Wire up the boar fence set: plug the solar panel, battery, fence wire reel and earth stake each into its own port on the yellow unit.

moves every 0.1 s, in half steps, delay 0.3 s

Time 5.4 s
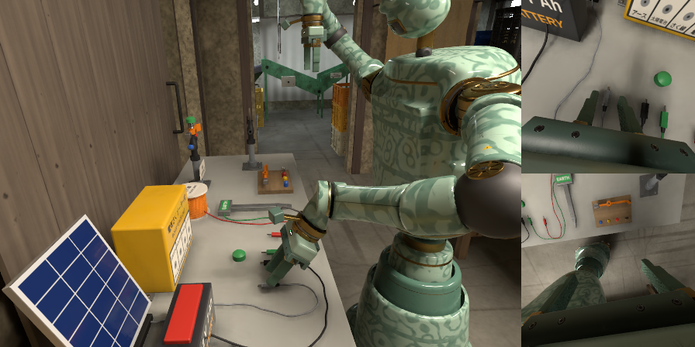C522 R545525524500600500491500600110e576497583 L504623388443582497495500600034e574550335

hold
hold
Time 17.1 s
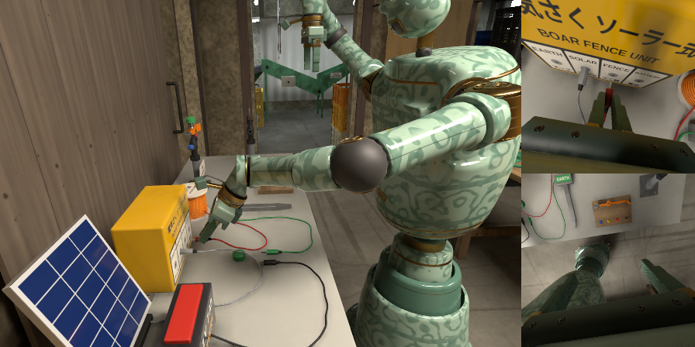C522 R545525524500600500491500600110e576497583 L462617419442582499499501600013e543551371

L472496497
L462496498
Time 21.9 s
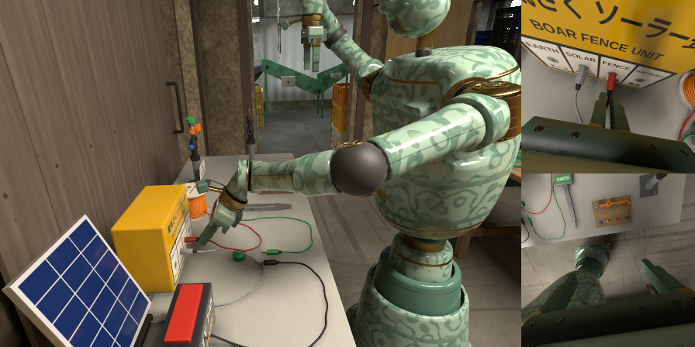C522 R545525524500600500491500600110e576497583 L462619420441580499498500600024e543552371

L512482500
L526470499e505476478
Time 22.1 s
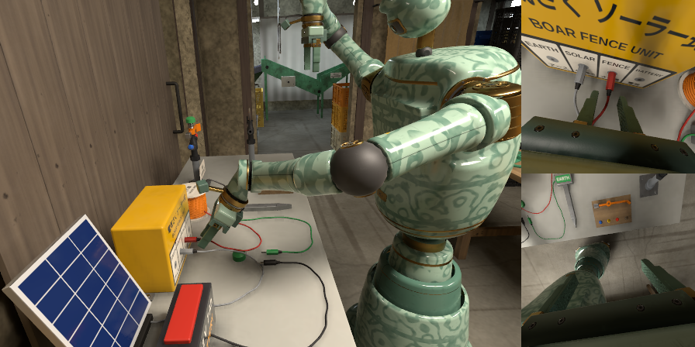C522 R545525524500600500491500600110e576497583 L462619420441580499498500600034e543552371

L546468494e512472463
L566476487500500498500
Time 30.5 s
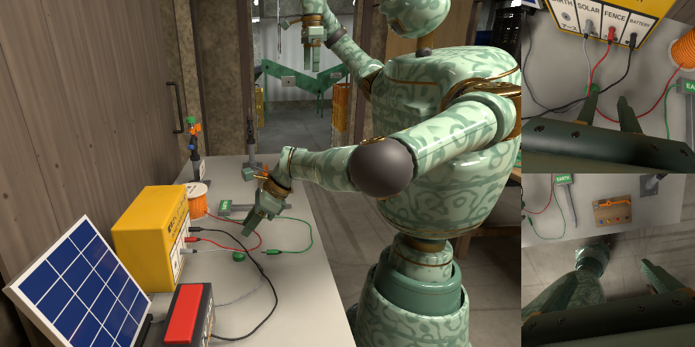C522 R545525524500600500491500600110e576497583 L492614423442582500499499600034e548548360

L542508488498502500500
L520506493
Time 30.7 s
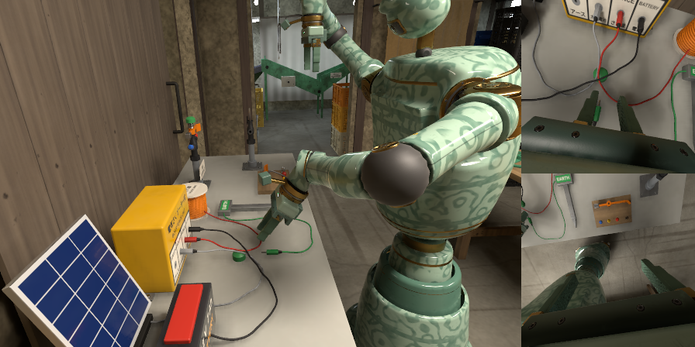C522 R545524524500600500491500600110e576497583 L502616421442582500499499600034e551549355

L506502498
hold
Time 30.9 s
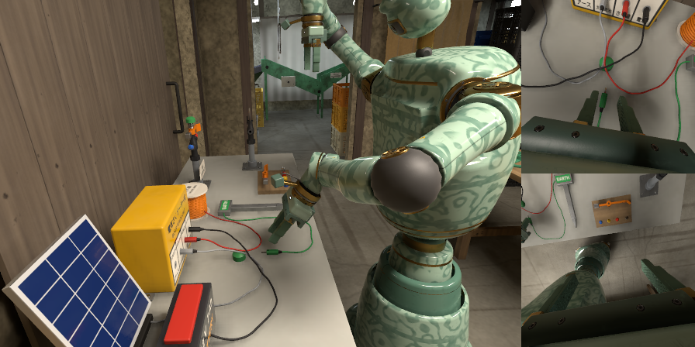C522 R545524524500600500491500600110e576497583 L508617419442582500500499600034e554550352

hold
hold
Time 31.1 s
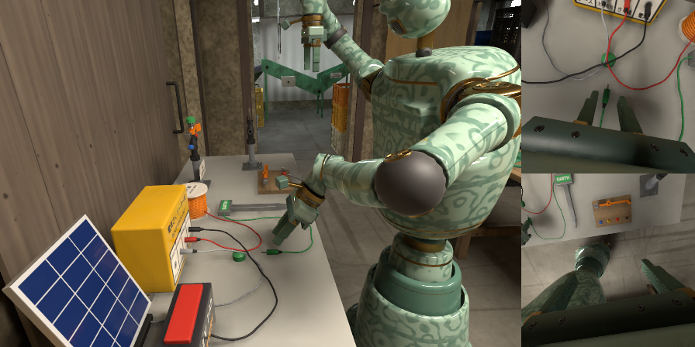C522 R545525524500600500491500600110e576497583 L509617419442582500500500600034e555551351

hold
L496512500
L490528498
L490534498
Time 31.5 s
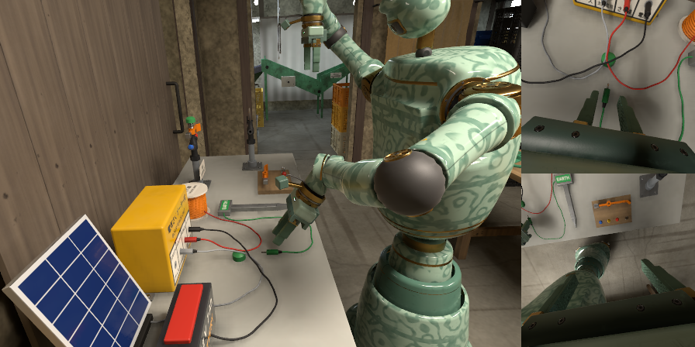C522 R545525524500600500491500600110e576497583 L509618419443582500500500600034e555551351

L494534498502500500500
L496528500
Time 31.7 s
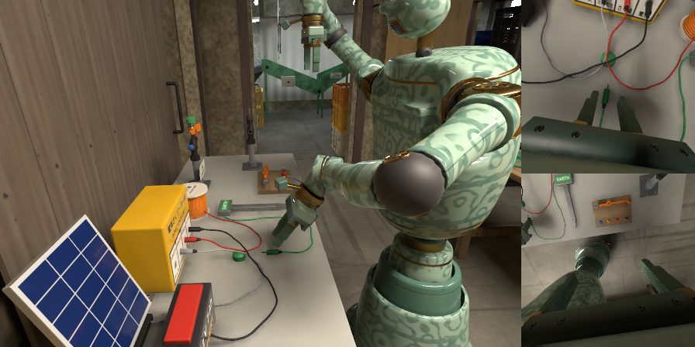C522 R545525524500600500491500600110e576497583 L509619419443582500500500600034e555551351

L500522500
L500510500
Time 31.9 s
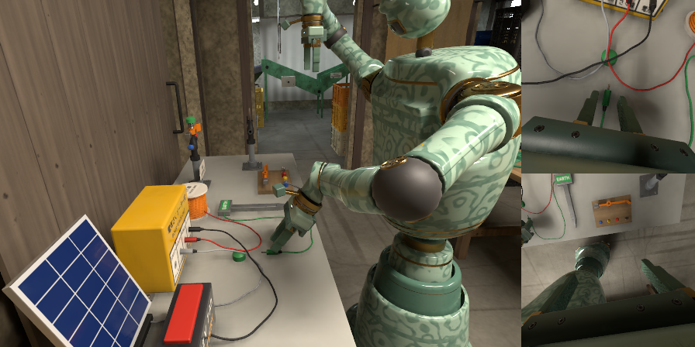C522 R545525524500600500491500600110e576497583 L507623418443582500500500600034e555554352

hold
hold
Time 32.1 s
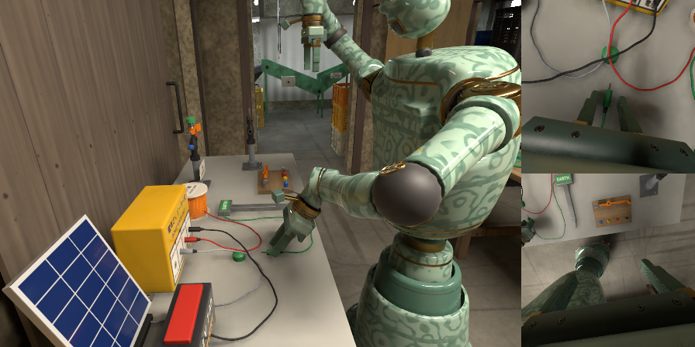C522 R545525524500600500491500600110e576497583 L507626418443582500500500600034e555556352

L500500500500500500466
hold
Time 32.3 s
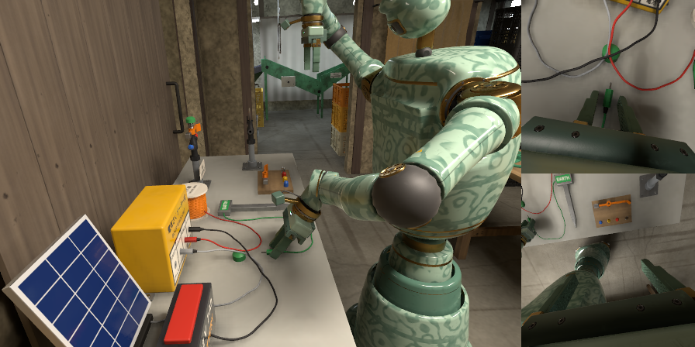C522 R545525524500600500491500600110e576497583 L507627418443582500500500600034e555557353

hold
hold
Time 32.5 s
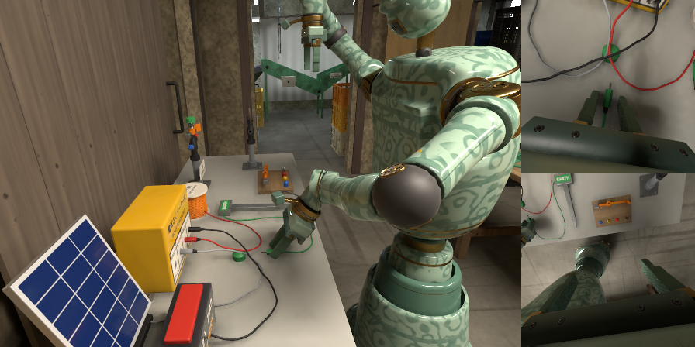C522 R545525524500600500491500600110e576497583 L507627418443582501500500600031e555557353

hold
hold
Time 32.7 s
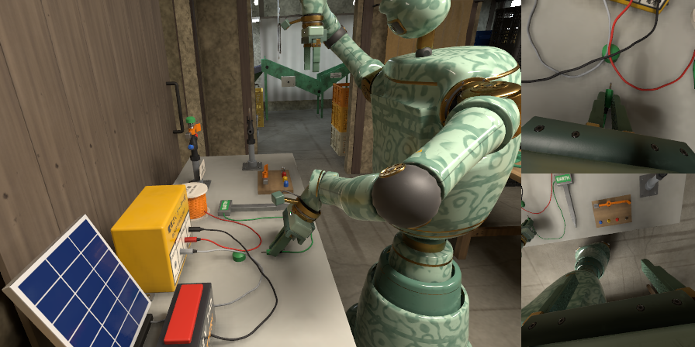C522 R545525524500600500491500600110e576497583 L507627418443582500500500600013e555557353

L500478500e496482498
L496458496e496468494
L479444483
L457444466500498500500
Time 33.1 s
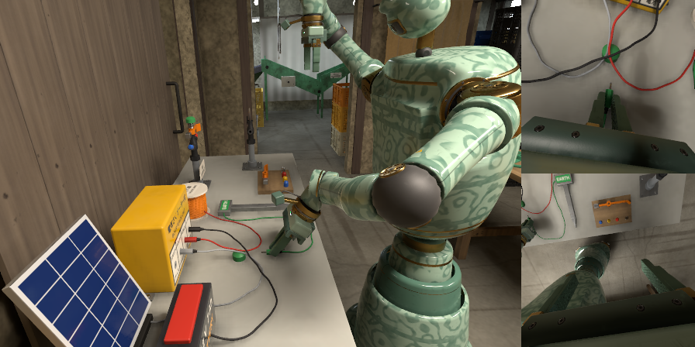C522 R545525524500600500491500600110e576497583 L507627418443582500500500600013e555557353

L434460451
L419480439
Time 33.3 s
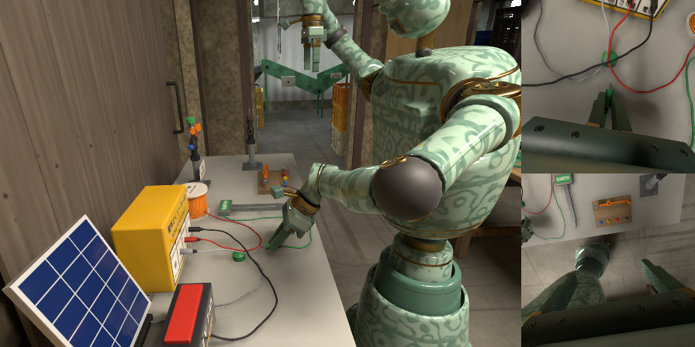C522 R545525524500600500491500600110e576497583 L506622418443582501501500600013e555553352

L413490436500498500500
L415492437e500486498
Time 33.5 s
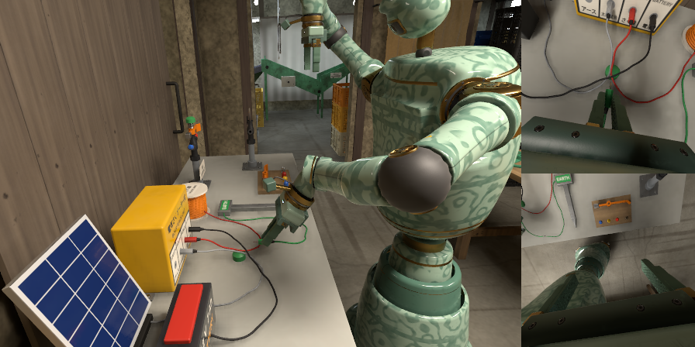C522 R545524524500600500491500600110e576497583 L500616413443582500500500600013e556549350

L418494447e490490508
L422500457498500502500e485498517
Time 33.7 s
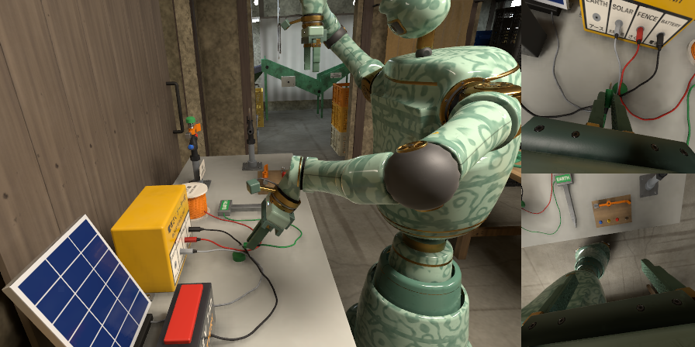C522 R545525524500600500491500600110e576497583 L491615407443582500499500600013e557547348

L425506471
L431510485
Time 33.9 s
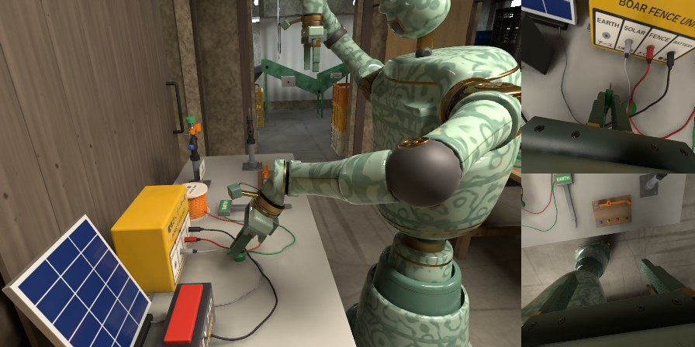C522 R545525524500600500491500600110e576497583 L482614400443582500499500600013e557545348

L446512492
L462510498
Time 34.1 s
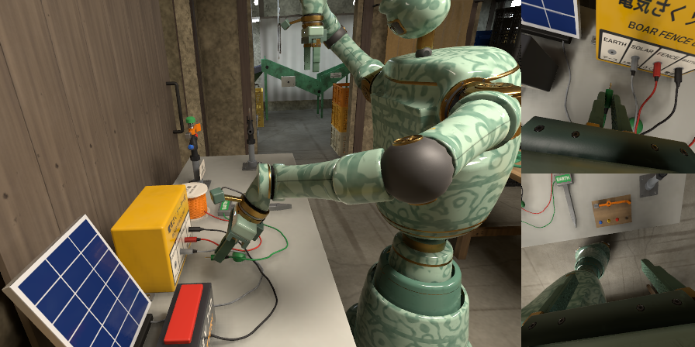C522 R545524524500600500491500600110e576497583 L474614396443582499499500600013e555545349

L482506501
hold
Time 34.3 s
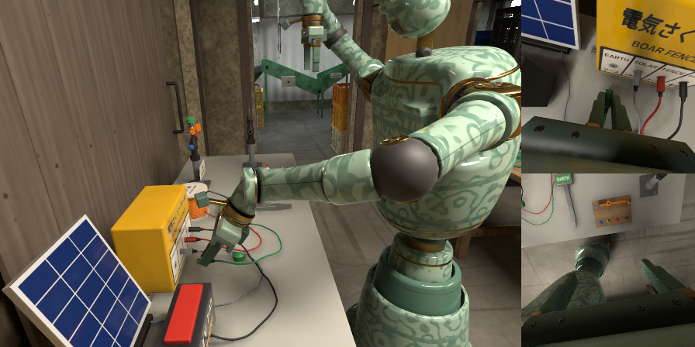C522 R545525524500600500491500600110e576497583 L466616394443582499499500600013e553546353

hold
hold
